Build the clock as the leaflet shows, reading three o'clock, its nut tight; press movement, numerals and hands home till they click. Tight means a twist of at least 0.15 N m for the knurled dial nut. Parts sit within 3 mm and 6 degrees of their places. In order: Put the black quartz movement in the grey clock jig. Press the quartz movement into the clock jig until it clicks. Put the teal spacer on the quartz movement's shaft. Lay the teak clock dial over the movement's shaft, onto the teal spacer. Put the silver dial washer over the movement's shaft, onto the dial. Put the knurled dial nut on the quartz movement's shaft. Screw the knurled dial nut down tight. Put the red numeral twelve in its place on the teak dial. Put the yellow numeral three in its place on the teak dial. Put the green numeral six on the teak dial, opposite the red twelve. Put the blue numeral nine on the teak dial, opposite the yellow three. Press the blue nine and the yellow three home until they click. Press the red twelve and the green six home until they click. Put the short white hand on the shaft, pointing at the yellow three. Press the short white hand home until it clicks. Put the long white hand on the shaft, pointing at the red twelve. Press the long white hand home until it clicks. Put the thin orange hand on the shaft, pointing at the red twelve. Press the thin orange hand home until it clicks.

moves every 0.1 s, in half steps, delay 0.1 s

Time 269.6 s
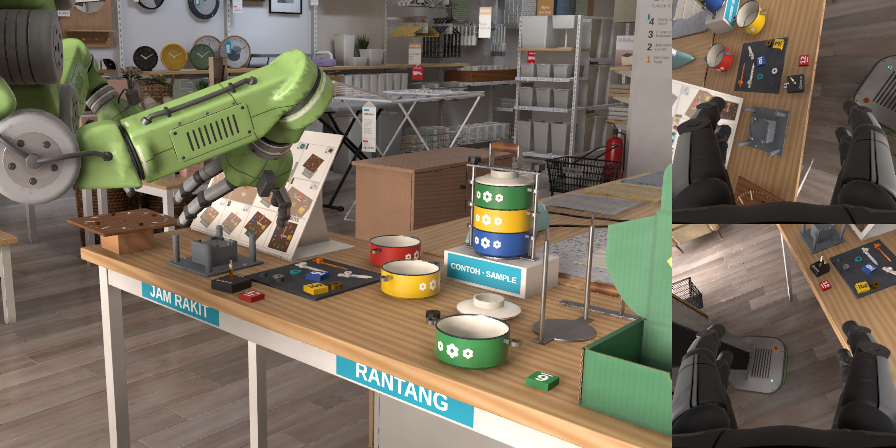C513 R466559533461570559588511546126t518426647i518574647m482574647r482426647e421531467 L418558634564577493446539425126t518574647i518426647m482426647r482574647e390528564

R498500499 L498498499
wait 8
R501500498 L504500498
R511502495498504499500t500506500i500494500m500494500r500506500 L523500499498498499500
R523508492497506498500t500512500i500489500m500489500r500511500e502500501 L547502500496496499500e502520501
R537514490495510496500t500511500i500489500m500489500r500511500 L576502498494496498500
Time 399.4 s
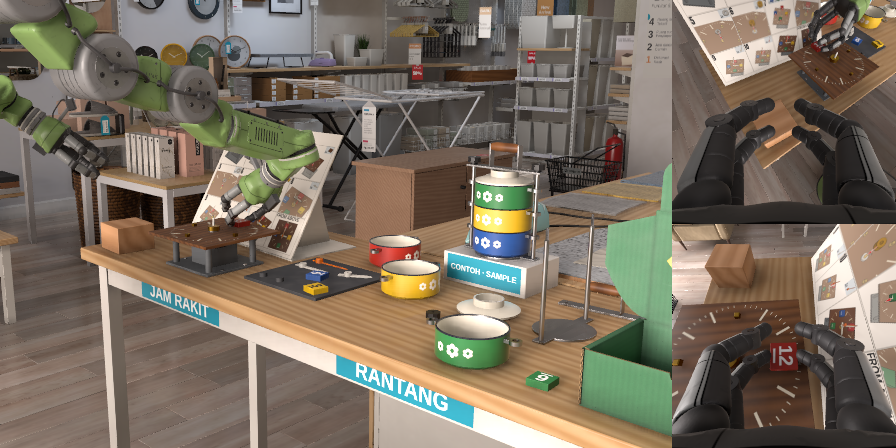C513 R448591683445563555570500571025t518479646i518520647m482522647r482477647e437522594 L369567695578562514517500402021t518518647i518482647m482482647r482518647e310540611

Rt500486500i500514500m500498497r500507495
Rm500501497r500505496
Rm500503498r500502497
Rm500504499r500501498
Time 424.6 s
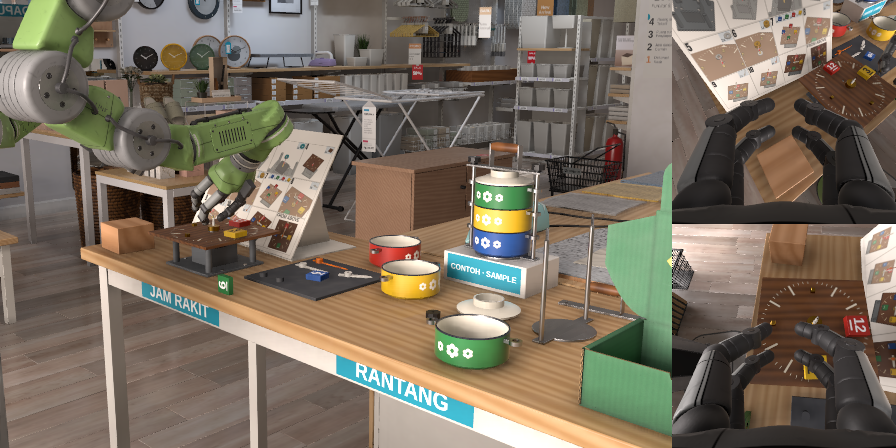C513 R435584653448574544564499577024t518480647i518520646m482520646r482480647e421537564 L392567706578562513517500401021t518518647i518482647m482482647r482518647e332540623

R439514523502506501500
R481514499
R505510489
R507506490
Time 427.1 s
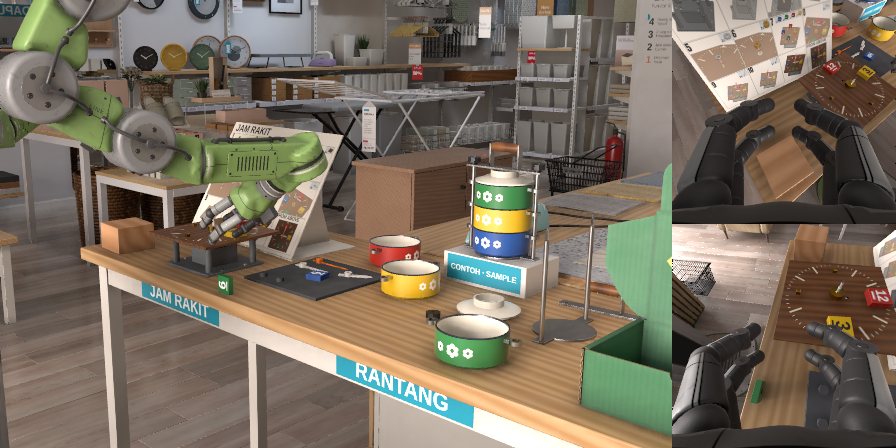C513 R447589631434561544555499584050t518467647i518533646m482533646r482467647e426537561 L392567706578562513517500401021t518518647i518482647m482482647r482518647e332540623

R507568466502492504500
R502564484
R499548494500498500500
R500526500
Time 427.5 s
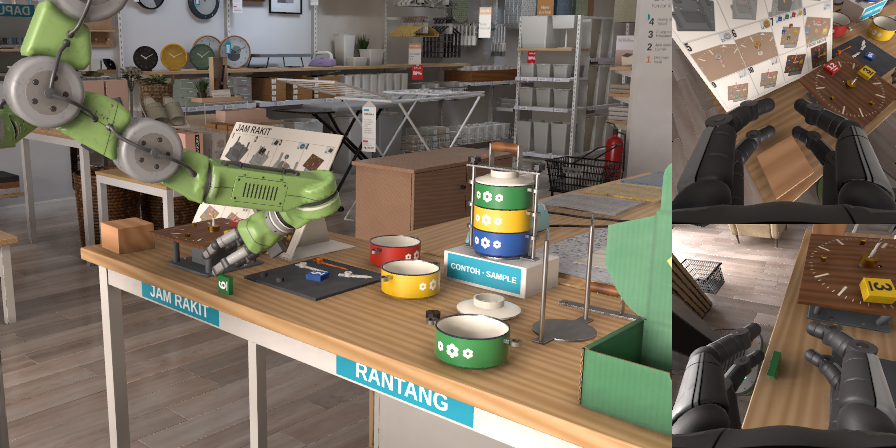C513 R450602621429557542551500586050t518467647i518533646m482533646r482467647e429541561 L392567707578562513517500401021t518518647i518482647m482482647r482518647e332540623

R502508504498500499500
R505498506
R509496509
R509496509
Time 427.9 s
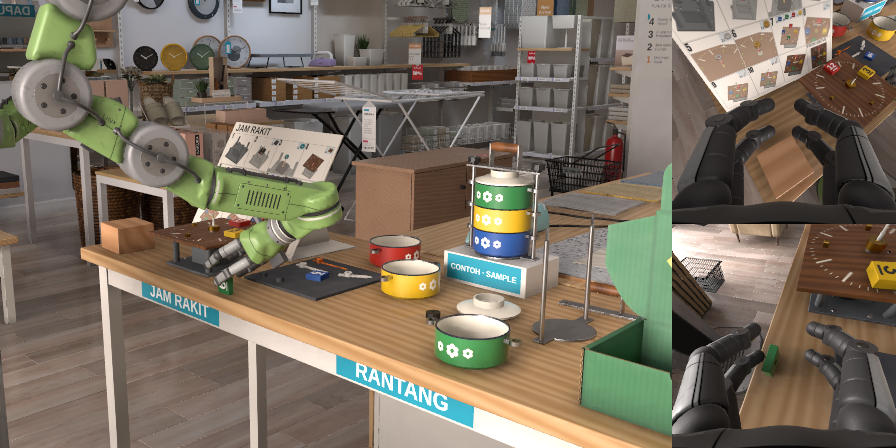C513 R451605622429557541550500586050t518467647i518533646m482533646r482467647e431543562 L392567706578562513517500401021t518518647i518482647m482482647r482518647e332540623

R509496509
R509498509
R507498507
R506496505
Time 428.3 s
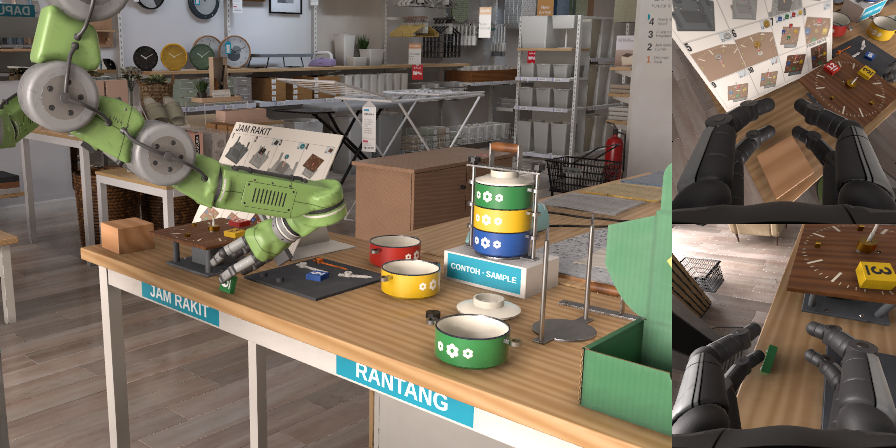C513 R453605625429558541550500586050t518467647i518533646m482533646r482467647e434542563 L392567707578562513517500401021t518518647i518482647m482482647r482518647e332540623

R505496504
R501494498
R499492492
R498486486
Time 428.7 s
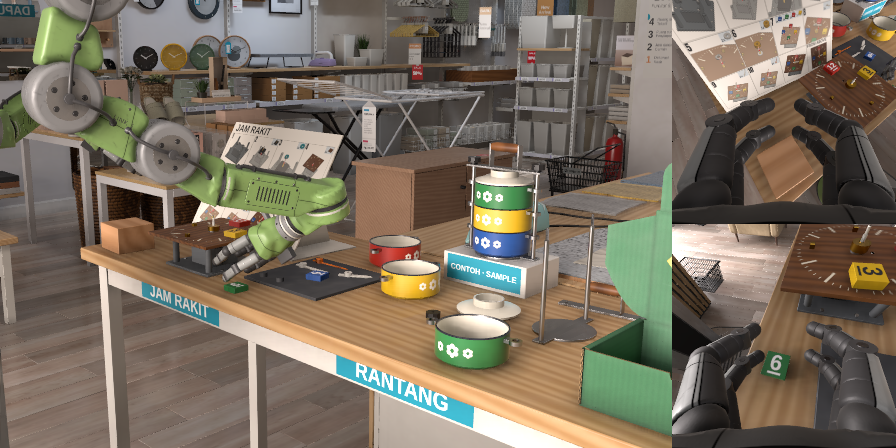C513 R454604625429558541550500586050t518467647i518533646m482533646r482467647e435542564 L392567707578562513517500401021t518518647i518482647m482482647r482518647e332540623

R497482483
R498484486
R498490489
hold
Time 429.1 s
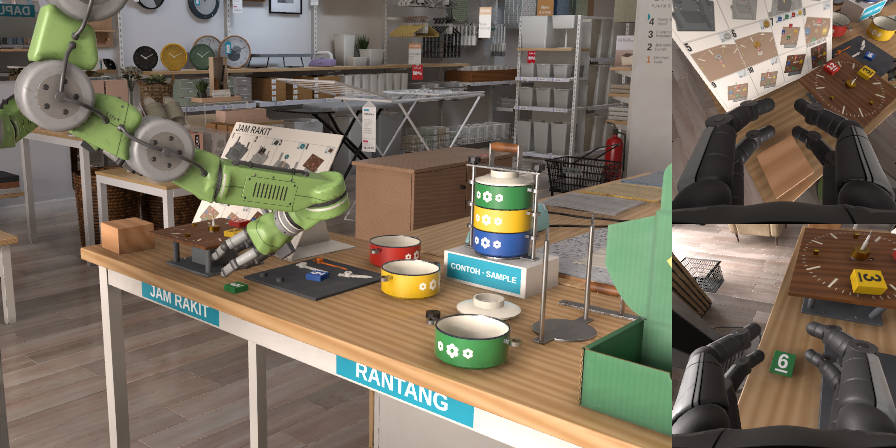C513 R454601623430558541551500586050t518467647i518533646m482533646r482467647e433540562 L392567706578562513517500401021t518518647i518482647m482482647r482518647e332540623

R500498497
hold
hold
R498498499500486497500t500503500i500497500m500497500r500504500
R497498500497470493500t500512497i500484496m500484496r500516496
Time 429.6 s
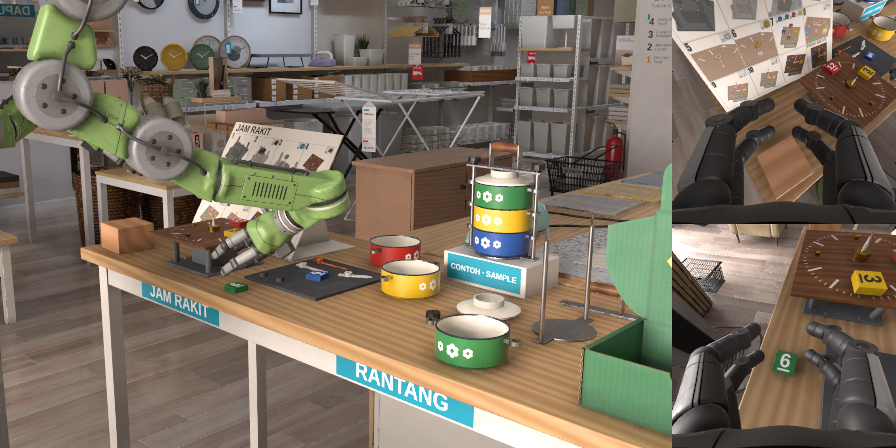C513 R454601622429558541551500586050t518467647i518533646m482533646r482467647e433540562 L392567707578562513517500401021t518518647i518482647m482482647r482518647e332540623

R498500503497452488500t500503499i500496499m500496499r500505499
R496502502495440484500t500498501i500502501m500502501r500497501
R497502500496434482500
R496500499498434482500r500495501
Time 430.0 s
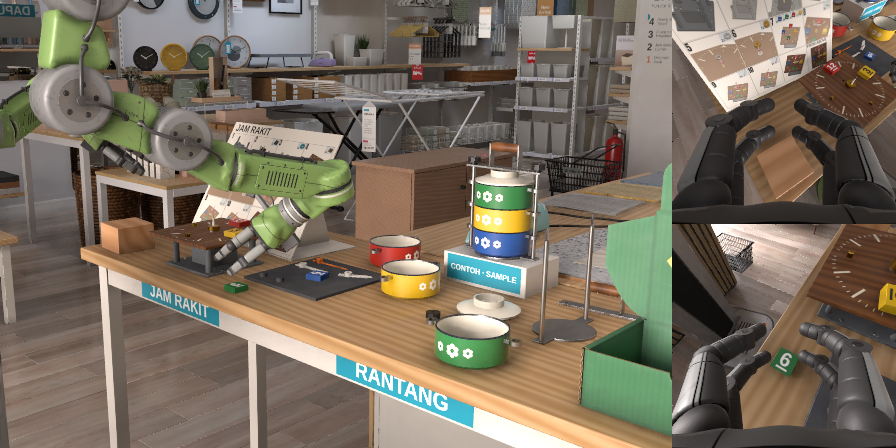C513 R453602622425564515520500598039t518472646i518526645m482526645r482474646e440537570 L392567706578562513517500401021t518518647i518482647m482482647r482518647e332540623

R494500498501434481500e505476548
R494500498503434482500
R495502496506434482500e485488534
R496504495507436483500
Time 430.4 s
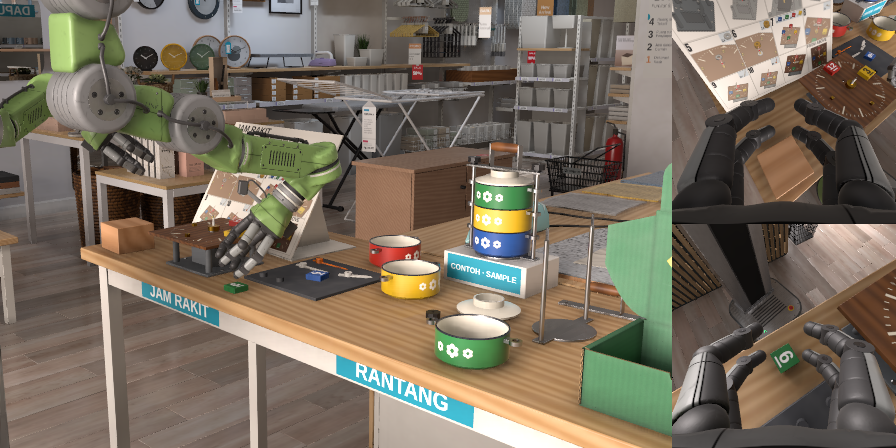C513 R453602621436574480470500595045t518469647i518530647m482530647r482469647e441532581 L392567707578562513517500401021t518518647i518482647m482482647r482518647e332539623

R498512496507446487500e478504516
R498524496506458492500e483510510
R498528496506474495500e489510505
R498528496502488497500
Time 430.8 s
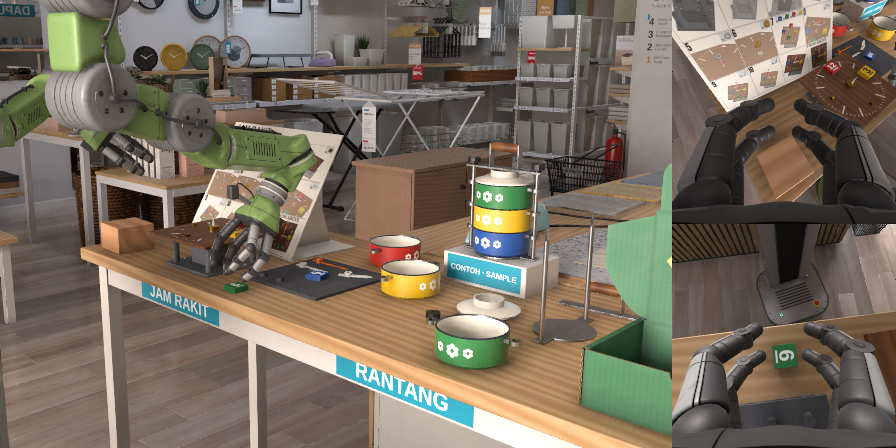C513 R453605620456581461434500575045t518469647i518530647m482530647r482469647e437533584 L392567707578562513517500401021t518518647i518482647m482482647r482518647e332539623

R500520497501496498500
R501512498
hold
hold
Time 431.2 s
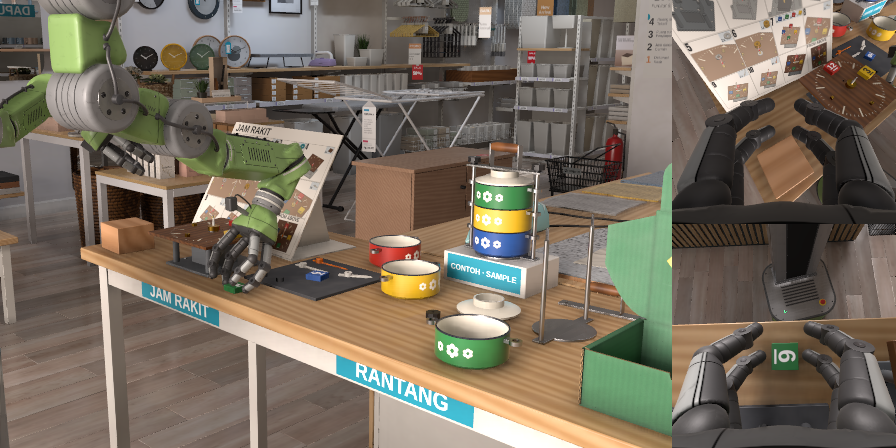C513 R453610619459582459430500571045t518469647i518530647m482530647r482469647e436535585 L392567707578562513517500401021t518518647i518482647m482482647r482518647e332539623

hold
Rt500504500i500497500m500497500r500503500
Rt500506500i500495500m500495500r500508500
Rt500506500i500495500r500507500
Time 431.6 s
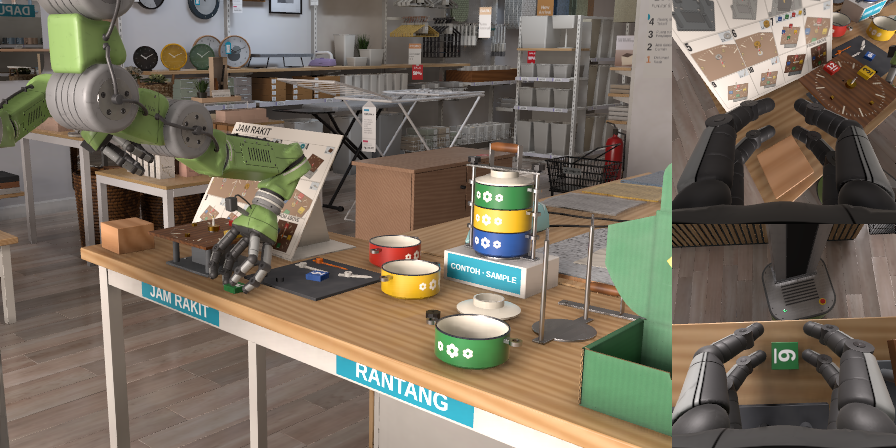C513 R453610619459582460430500571041t518471647i518529647m482529647r482470647e436535585 L392567707578562513517500401021t518518647i518482647m482482647r482518647e332539623

Rt500506500i500495500m500495500
Rt500505500i500495500m500495500r500505500
Ri500496500m500495500
Rt500504499i500495499m500495499r500505499
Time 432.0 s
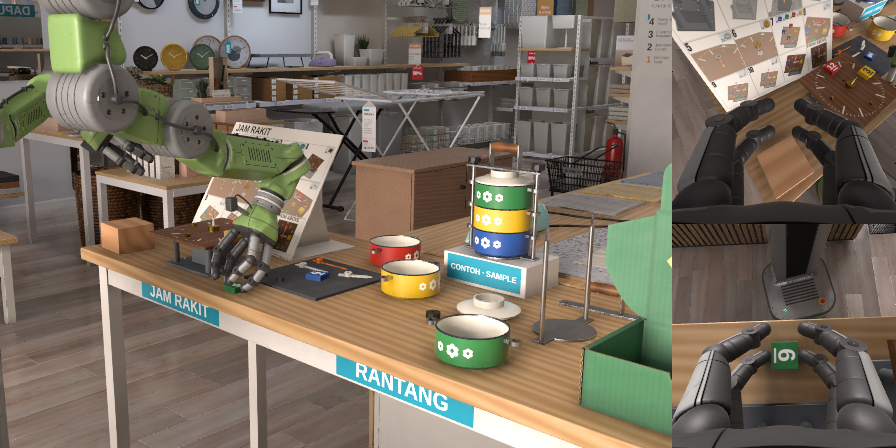C513 R453610620459582460430500571028t518479647i518523647m482525647r482476647e436535585 L392567707578562513517500401021t518518647i518482647m482482647r482518647e332539623

Rt500500499i500498500m500496500r500504500
Rm500496500
Rt500499500m500495499r500505499
Rr500505499
R497492498m500494499r500506499
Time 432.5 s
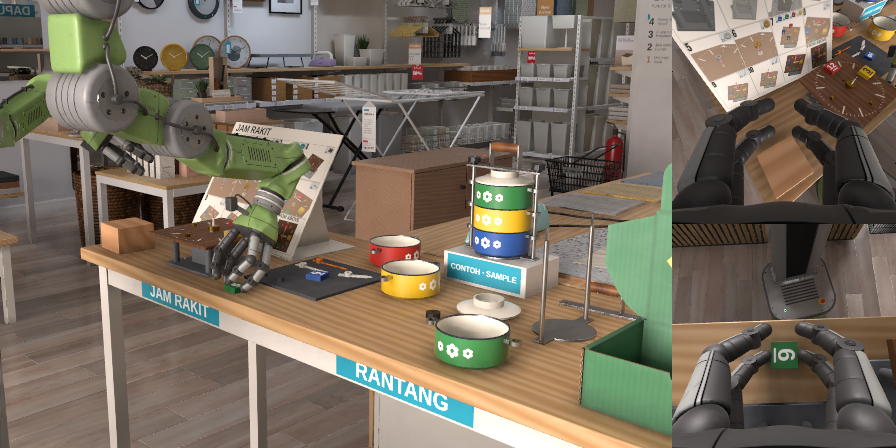C513 R453610620459582460430500571025t518480646i518520647m482523647r482477647e436535585 L392567707578562513517500401021t518518647i518482647m482482647r482518647e332539623

R497476498500502500500m500494499
R494448505500518500500m500493499r500507499
R488426513500538500500r500507498
R479422529500548500500m500492498r500508498e503450490 Le500502503
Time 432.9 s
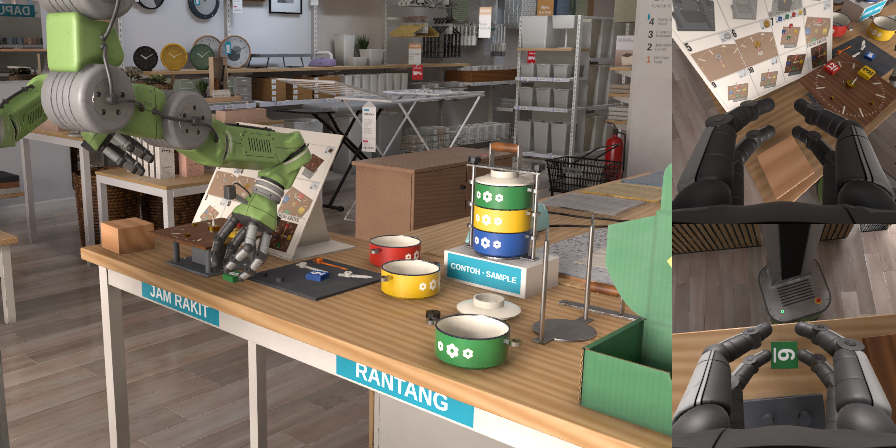C513 R452603621456582464437500577024t518480646i518520647m482523647r482477648e436531584 L392567707578562513517500401021t518518647i518482647m482482647r482518647e332539623

R472428546499552502500e499464494 Le500504503
R467442560499556502500m500491497r500508497e496484495
R460456565500558503500r500509497
R456474557502560501500m500490497
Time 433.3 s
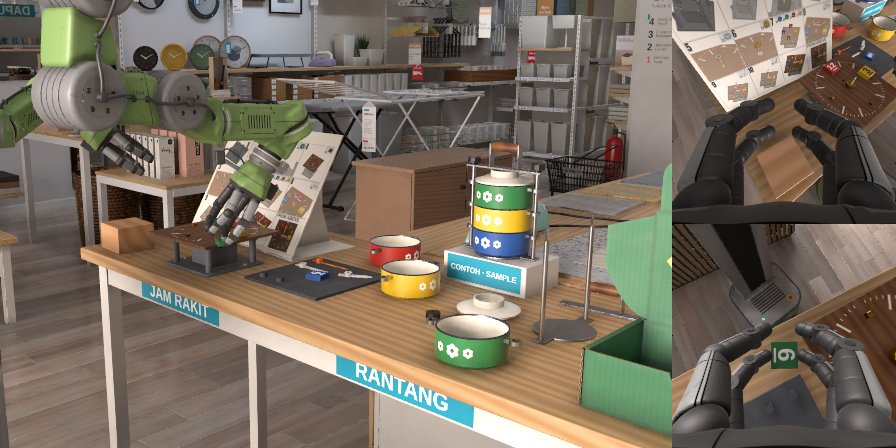C513 R445589632446582484472501596024t518480646i518520647m482523647r482477647e435524581 L392567706578562513517500401021t518518647i518482647m482482647r482518647e332540623

R455486552502562501500r500510497
R454494546502562501500m500490497e469526465
R454498546502562501500m500489497r500511497e464536461 Le502496501
R452500546502562501500
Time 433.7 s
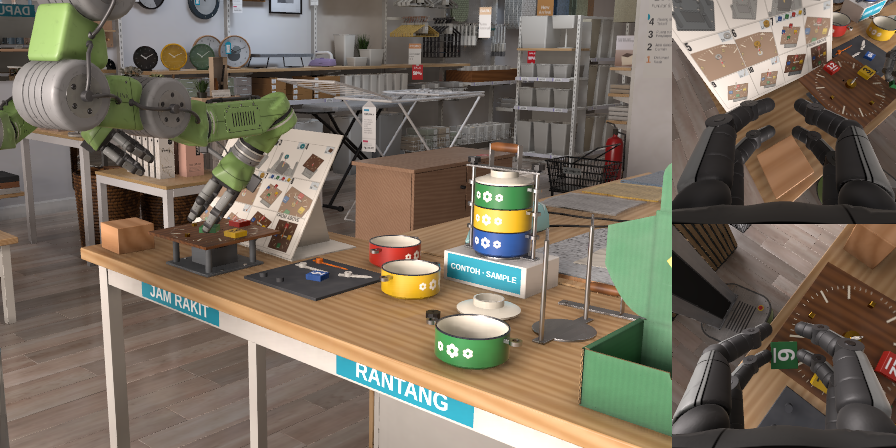C513 R435586645444582510518500598024t518480646i518520647m482523647r482477647e429526575 L392568706578562513517500401021t518518647i518482647m482482647r482518647e332541623

R454498546502562501500
R456502544500562500500m500488496r500512496
R458504541501556498500
R474510526503534500500r500513496
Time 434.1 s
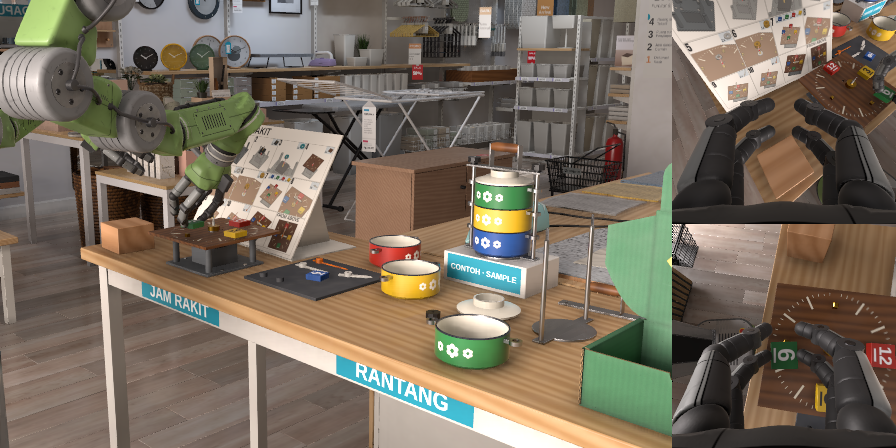C513 R426586656454582533560501580024t518480646i518520647m482523647r482477647e420530567 L392567707578562513517500401021t518518647i518482647m482482647r482518647e332540623

R490518507503512500500m500487496
R498514499r500513496
R501506498m500486496r500514496
hold
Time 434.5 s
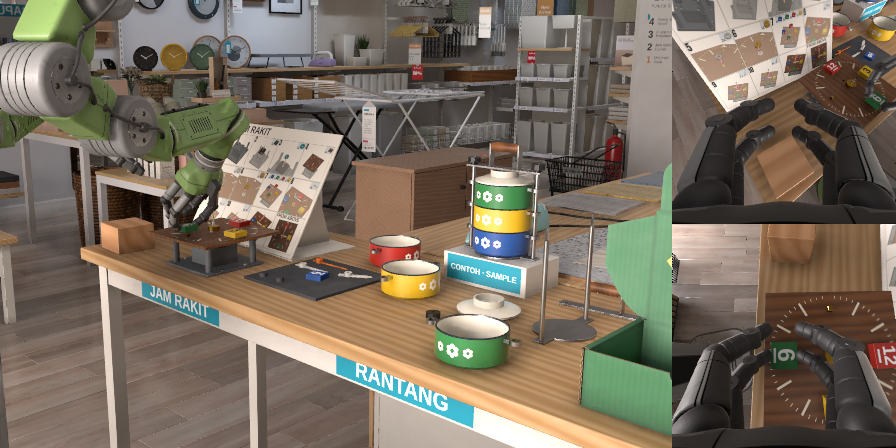C513 R423589658458582539567500574024t518480646i518520647m482523647r482477647e418532564 L392567707578562513517500401021t518518647i518482647m482482647r482518647e332540623

Rr500515496
Rm500485496
R500498497500502500500m500485495
R501500496500508500500r500516495
R501504496500510500500m500484495
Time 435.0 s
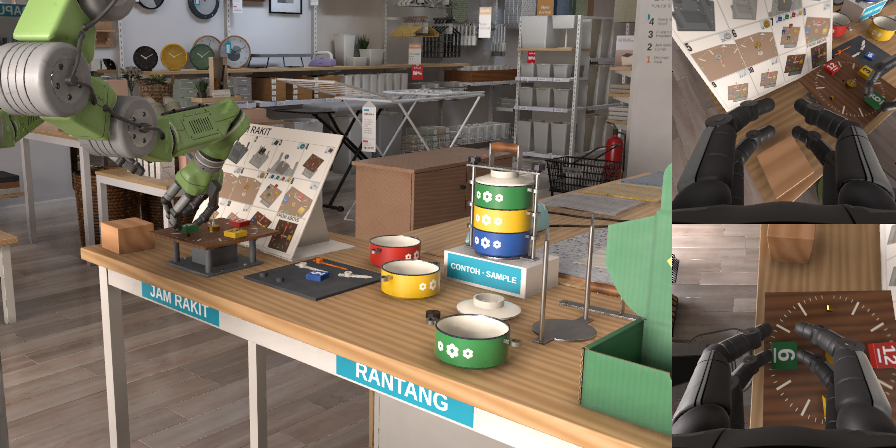C513 R423589658458582539568500574024t518480646i518520647m482523647r482478647e418532564 L392567707578562513517500401021t518518647i518482647m482482647r482518647e332540623

R501510496500506500500
R500514497
R500510497m500483494r500517494
R500506497
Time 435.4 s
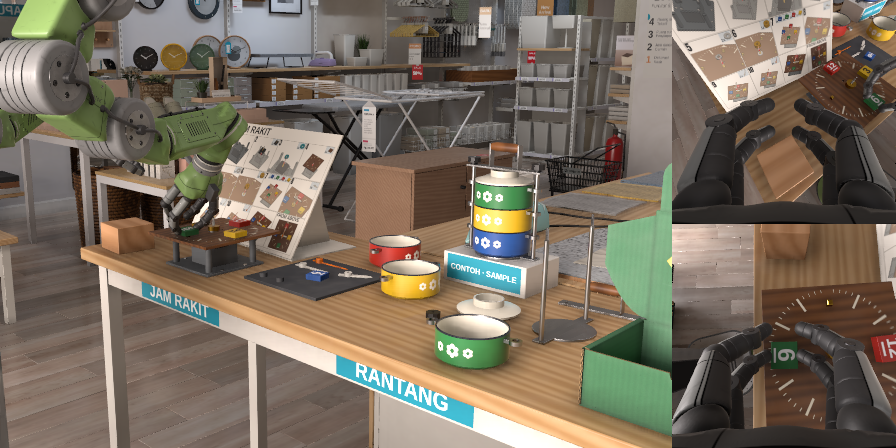C513 R424591658460582541571500570024t518480646i518520647m482522647r482478647e417533562 L392567707578562513517500401021t518518647i518482647m482482647r482518647e332540623

hold
Rm500482494r500518494
hold
hold
Rt500495500i500505500m500486494r500514494
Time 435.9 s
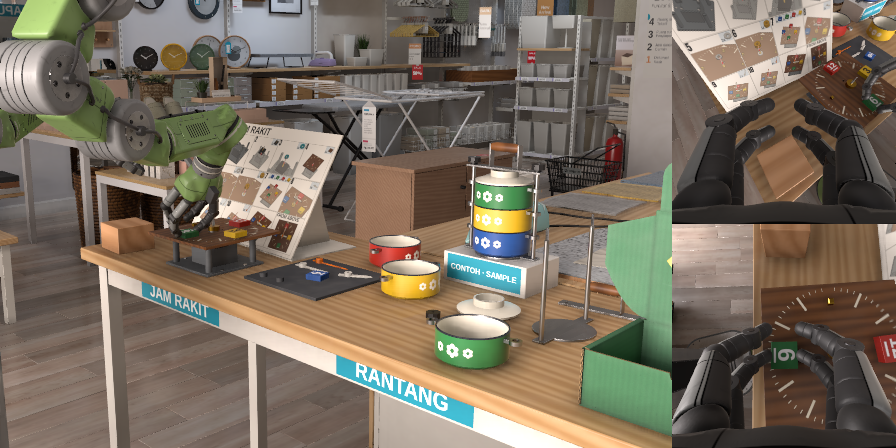C513 R424592658460582541571500570024t518480646i518520647m482522647r482478647e417533562 L392567707578562513517500401021t518518647i518482647m482482647r482518647e332540623

Rt500489500i500511500m500493495r500507495
Rt500486500i500514500m500499496r500501496
Rm500501497r500499497
Rm500503499r500497499
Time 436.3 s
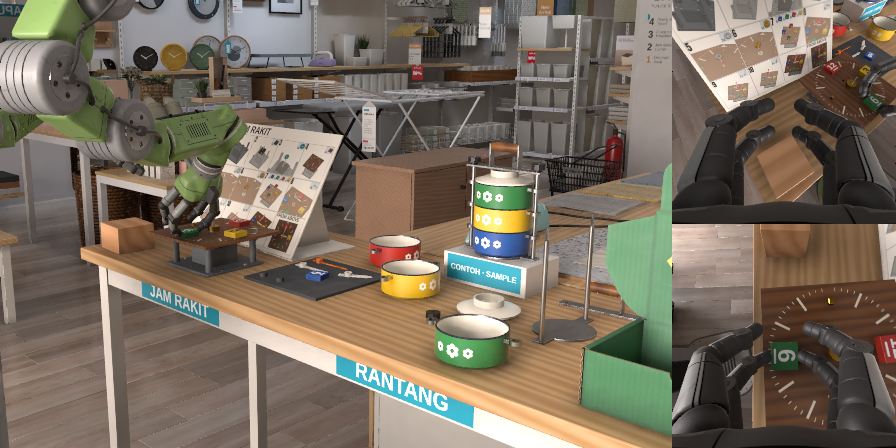C513 R424592658460582541571500570048t518468646i518531647m482524644r482477644e417533562 L392567707578562513517500401021t518518647i518482647m482482647r482518647e332540623

Rm500504500r500495500
Rm500506502r500493502
Rm500508502r500492502
Rm500507502r500493502
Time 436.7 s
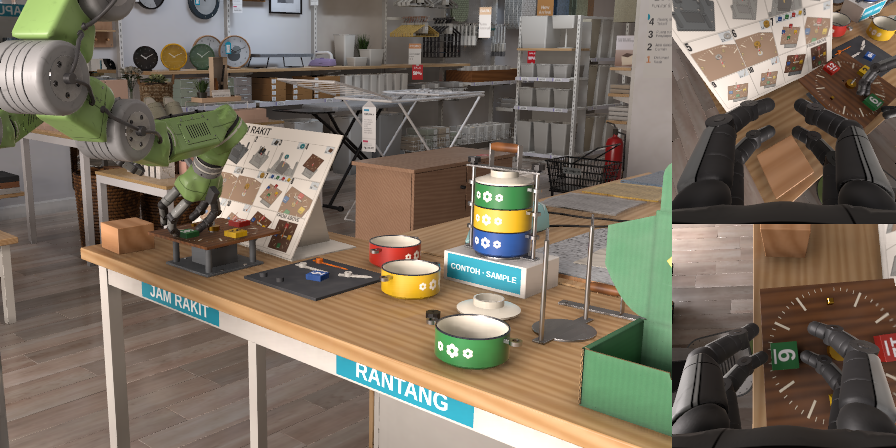C513 R424592658460582541571500570054t518465646i518535647m482529645r482471645e417533562 L392567707578562513517500401021t518518647i518482647m482482647r482518647e332540623

hold
hold
R498488499t500504500i500496500m500497500r500503500
R505478496t500505499i500492498m500493499r500507499
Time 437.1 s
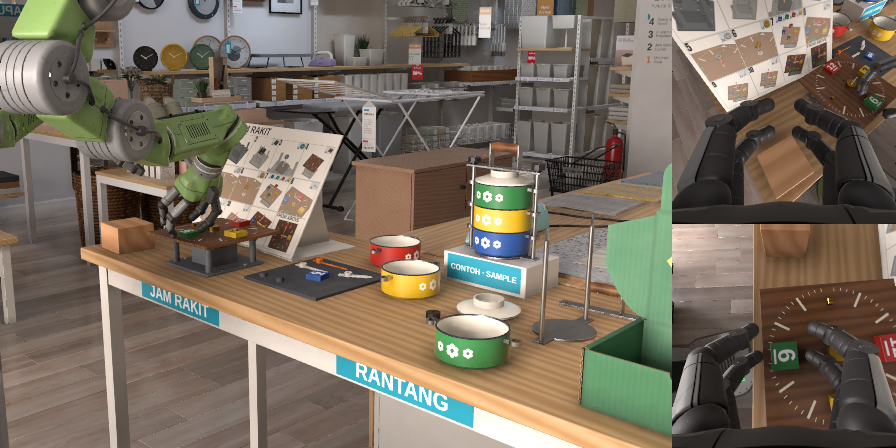C513 R424592658460582541571500570054t518465646i518535647m482534646r482466646e417533562 L392567707578562513517500401021t518518647i518482647m482482647r482518647e332540623

R538478488503496502500t500518496i500473493m500474493r500526493
R574484477504492505500t500501500i500498500m500499500r500501500
R593490471504488505500i500506502m500506502r500494502
R600494471504488505500
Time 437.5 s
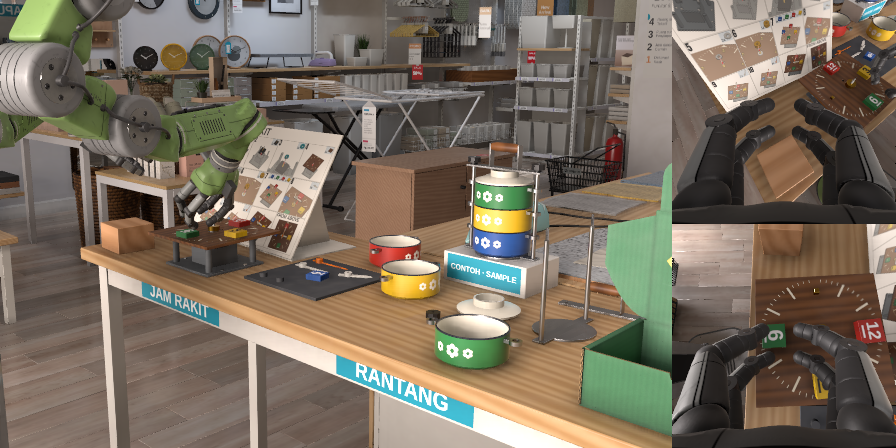C513 R434587655456580541568500573031t518474645i518521645m482522644r482478644e419532563 L392567707578562513517500401021t518518647i518482647m482482647r482518647e332540623

R600500471505488506500
R598502470506488505500
R597508469505488504500
R595514470502488504500
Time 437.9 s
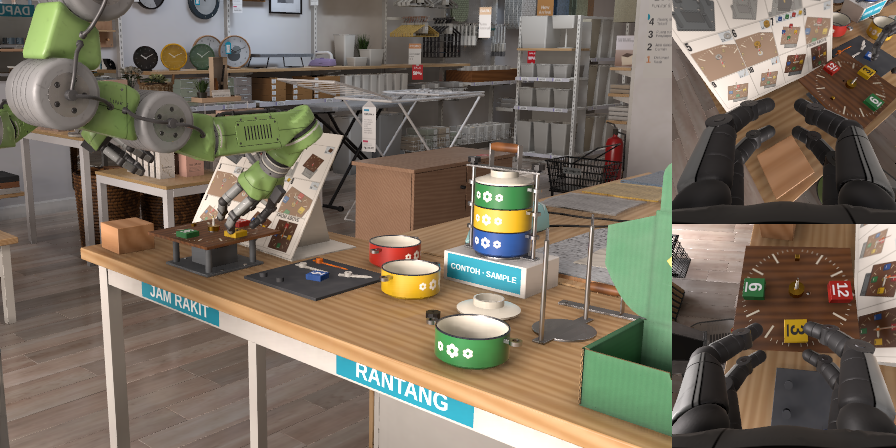C513 R456588648449576540561500579045t518469646i518530647m482530647r482469647e431531570 L392567707578562513517500401021t518518647i518482647m482482647r482518647e332540623

R595520470502488504500
R597524471504490505500
R596528473504490505500
R593528473503490502500
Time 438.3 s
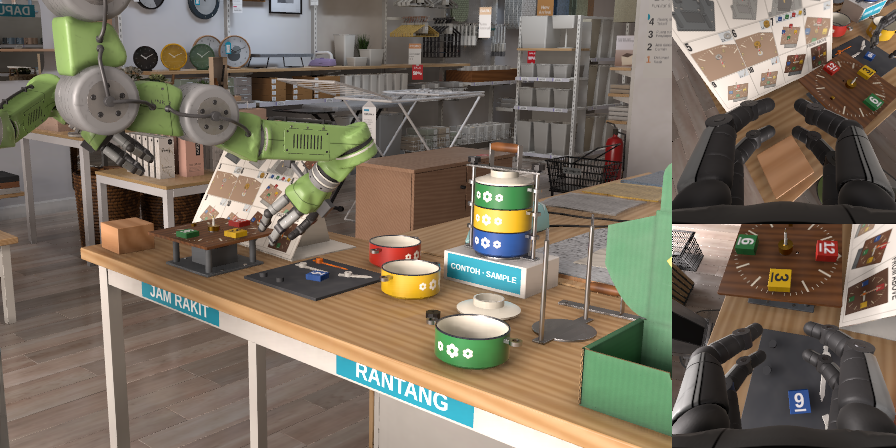C513 R477593642442572537554500584045t518469646i518530647m482530647r482469647e448528577 L392567707578562513517500401021t518518647i518482647m482482647r482518647e332540623

R575522478502492501500
R552516483500494500500
R525506493501496498500
R505500496
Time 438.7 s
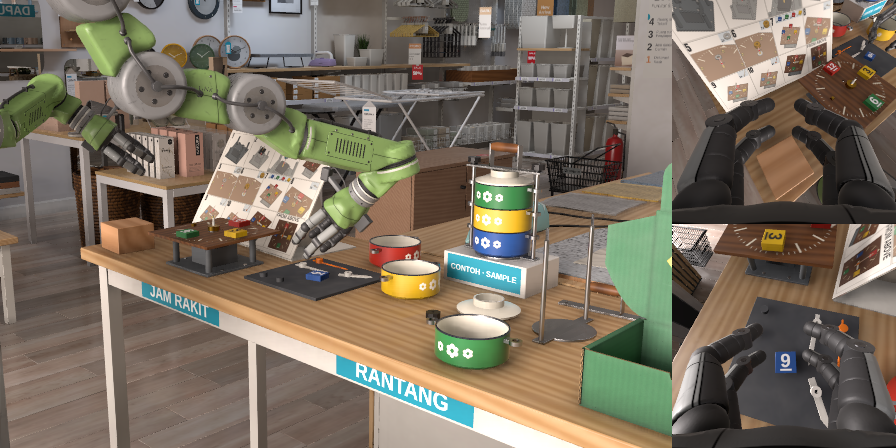C513 R491597638437570534548500588045t518469646i518530647m482530647r482469647e467524582 L392567706578562513517500401021t518518647i518482647m482482647r482518647e332540623

hold
hold
hold
hold
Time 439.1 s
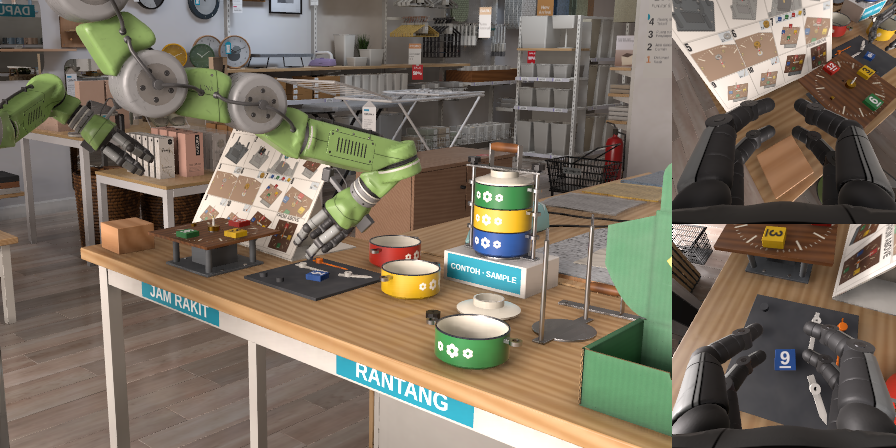C513 R492597638438570534548500588045t518469646i518530647m482530647r482469647e468524582 L392567706578562513517500401021t518518647i518482647m482482647r482518647e332540623

R499498502
hold
Re490524497
hold
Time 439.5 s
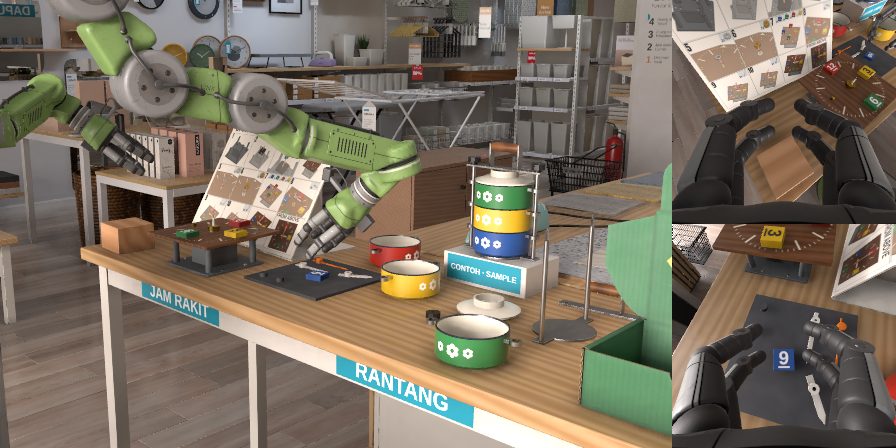C513 R492597638438571534548500588045t518469646i518530647m482530647r482469647e468524582 L392567707578562513517500401021t518518647i518482647m482482647r482518647e332540623

hold
hold
R497508498
R497520498
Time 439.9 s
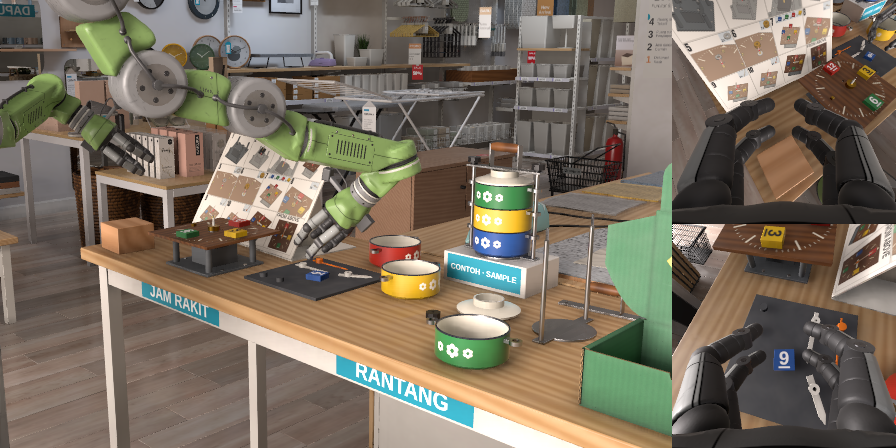C513 R492598638438571534548500588045t518469646i518530647m482530647r482469647e467526582 L392567706578562513517500401021t518518647i518482647m482482647r482518647e332540623

R498530499
R500536497498502499500
R498534499
R498526499
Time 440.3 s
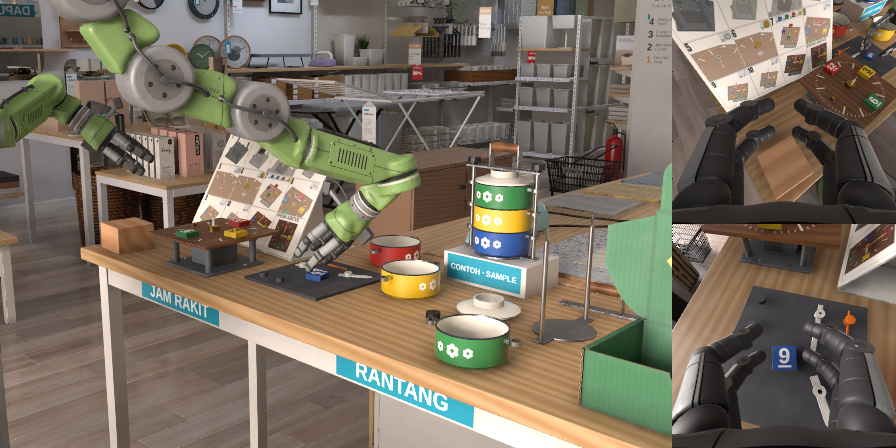C513 R492605638438571534549500587045t518469646i518530647m482530647r482469647e469528582 L392567707578562513517500401021t518518647i518482647m482482647r482518647e332540623

R498516499501500498500
R497510498
R497504498
hold
